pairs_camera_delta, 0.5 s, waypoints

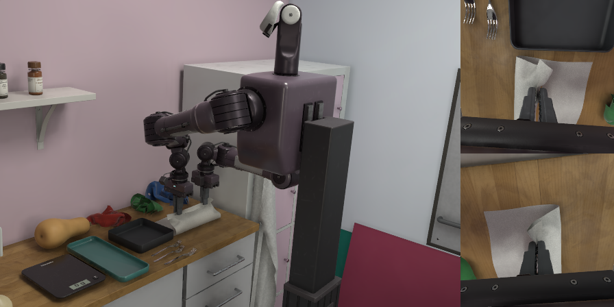R -105 193 2030, -6 96 27, 76 22 -61, 2. L -199 218 1917, -6 96 28, -77 -22 60, 6. Base. Camera 1708, 6 -96 -27

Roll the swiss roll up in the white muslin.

R: position x=-19 y=+1 z=+17 rotation rx=+0.1 ry=+0.0 rz=+0.1 grip=+1 | L: position x=-19 y=+1 z=+16 rotation rx=+0.1 ry=+0.0 rz=+0.1 grip=-1 | base forward=+0 left=+0 turn_left=+0.0
